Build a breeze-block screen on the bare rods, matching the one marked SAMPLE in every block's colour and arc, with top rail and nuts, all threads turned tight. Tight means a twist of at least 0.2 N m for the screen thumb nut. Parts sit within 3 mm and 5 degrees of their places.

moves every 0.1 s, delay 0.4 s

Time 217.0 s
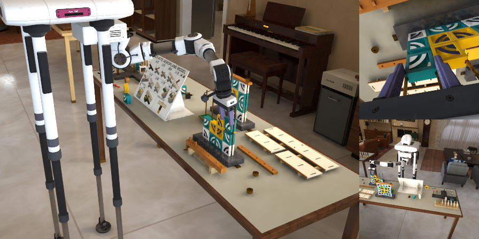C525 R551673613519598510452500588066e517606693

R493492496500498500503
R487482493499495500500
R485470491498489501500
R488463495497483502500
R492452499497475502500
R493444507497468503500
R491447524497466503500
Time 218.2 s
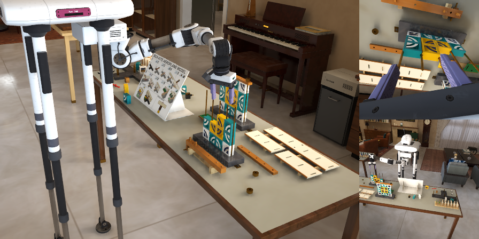C525 R544644616509599511414502551073e512591698

R486501568500488501500
R485501568501488502500
R485501568501488502500e469504555
R485502568501488502500
R486502568501488501500
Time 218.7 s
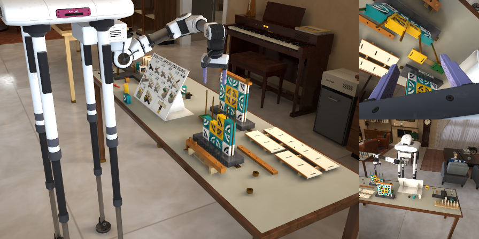C525 R537639648504599511403501522073e503588729

R485502568501488501500
R485501568501488502500
R485500567501487502500
R485500567501487501500
R485501567501488501500
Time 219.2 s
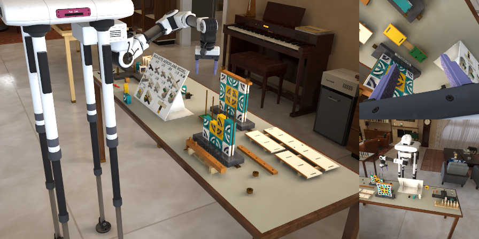C525 R529639682500599512400500501073e485589755

R485500567501488501500
R486500566501488501500
R485500566501487501500e449492513
R485500567502487501500e451489508
R485499567502488501500e457495506
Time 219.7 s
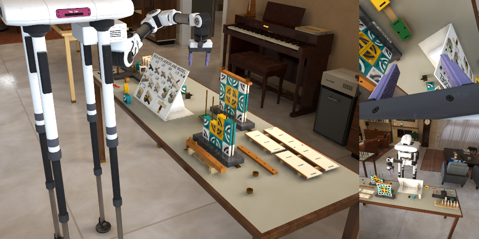C525 R522639715495599512402498479073e460593773

R485500566502488501500
R486500566502488501500
R485499566502487501500
R485499566502488501500
R485500566502488500500
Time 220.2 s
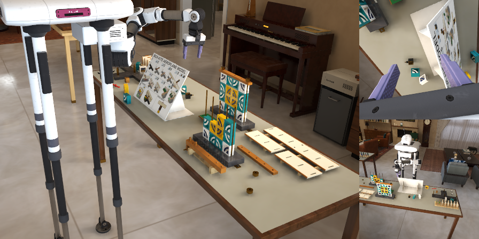C525 R514639749491599513409497459073e437592778

R486500566503488500500
R486500566503487501500
R486503566503488501500
R486510564503488500500
R488525557503490500500
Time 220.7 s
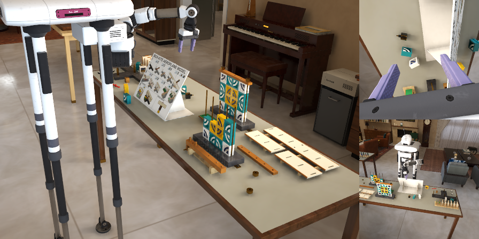C525 R506639786487598513422498438073e425594779

R491540547503491500500
R495555531502495500500
R498564517501497500500
R500568506501499500500
R501566502
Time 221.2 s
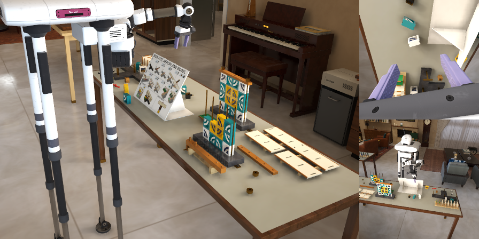C525 R500645814483598513434499425073e424599781

R500557501
R499547501
R498537501
R497532502
R496528504
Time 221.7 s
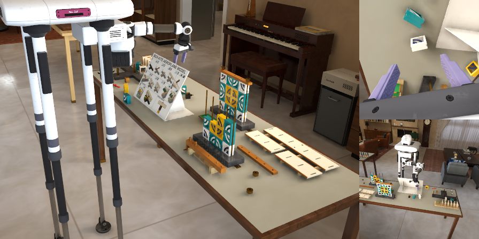C525 R499677820483597514437500422073e424615783

R495527505
R493525506e498515500
R492521506e497513500
R495512504e498509500
R498504501
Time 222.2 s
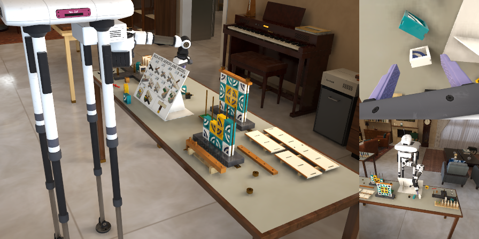C525 R498695821483598514437500422073e424623784

hold
hold
hold
Re504490500
R501500501e507473500
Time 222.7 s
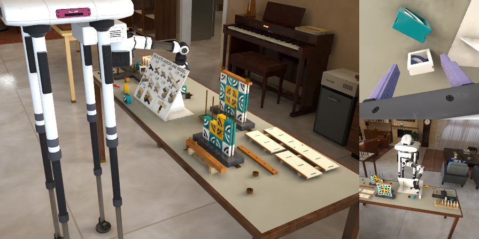C525 R495702823483598514437500422073e423627784

R501499501e512458499
R501498501501500500500e515454497
R500498500e517458495
R501499500e520461493
R501498501e522463491
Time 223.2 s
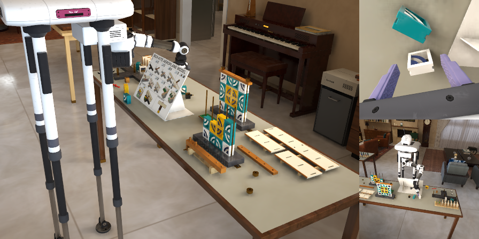C525 R495702823483598514437500422073e425618784

Re524466490
R501498501e525470489
Re526472487
R501499500500500499500e527475486
R501499500e526478486
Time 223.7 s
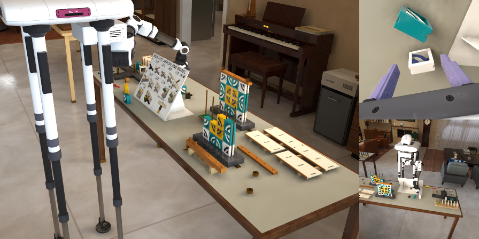C525 R495702823482597514437500422073e436598780

R501499500e518486490
hold
hold
R500500500
hold
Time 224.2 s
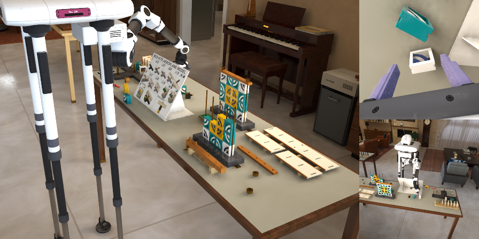C525 R495702823483598514437500422073e448587774

hold
R497508501501500500495e496507504
R495515502e492514508
R493520503e489519510
R493518504500501500500e489519510
R492516504e490516508
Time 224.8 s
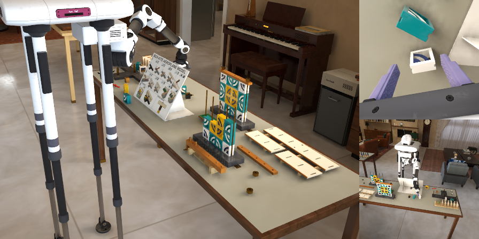C525 R495704823483597514437500422073e448587774

R494512504e492513506
R496507503e496509504
Re498504502
R500500500
hold
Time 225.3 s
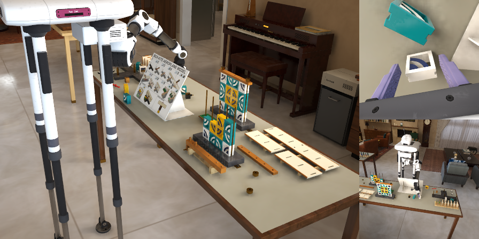C525 R492711825483597514437500423068e443596778

hold
R500501500500500501460
R500500500500500501460
R500500500500500500460
hold
R500500500500500500460
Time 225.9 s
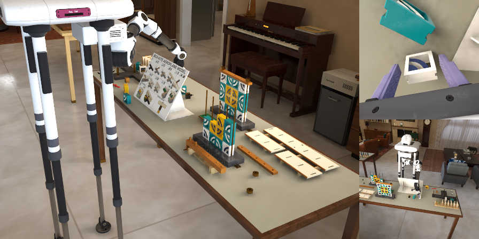C525 R491712825483597515436500423068e442597779

R500500500500500500490
R500500500500500500490
R500500500500500500490
hold
hold
hold
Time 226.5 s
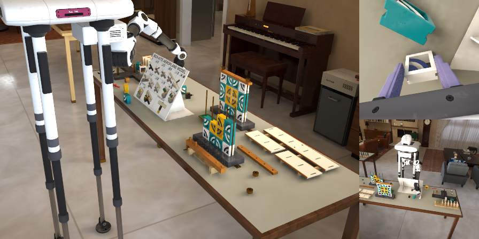C525 R491712825482597515436500423053e442597779

hold
R501489497e493496500
R503477494500501500500e486491499
R505468490499503500500e481489499
R507467485498505500500e480491499
R510467481498506500500e480494500
R512467477498507500500e480497500
R516462471498509500500e479501501
R518456466498511500500e479508503
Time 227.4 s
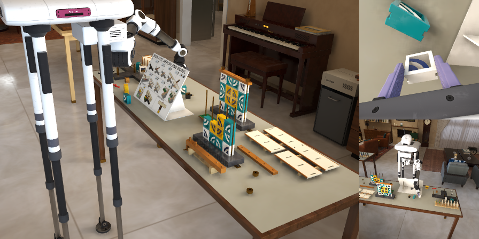C525 R493701821483598514433500425053e436593778

R521450463498512500500e483507502
R521449462497513500500e491503501
R522449460497513500500e499500500
R522449460498513500500e504496499
R523450460498513499500e509494498
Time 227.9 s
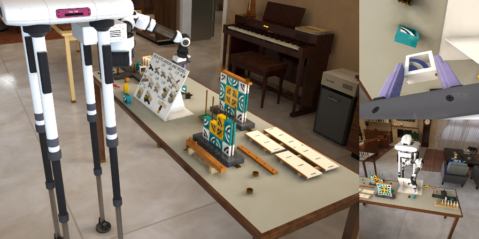C525 R501682809486598515423499436053e426594779

R524450460498513499500e514495498
R525453457498514500500e519493497
R527458453498516500500
R529466449498518499500
R531475445498518499500
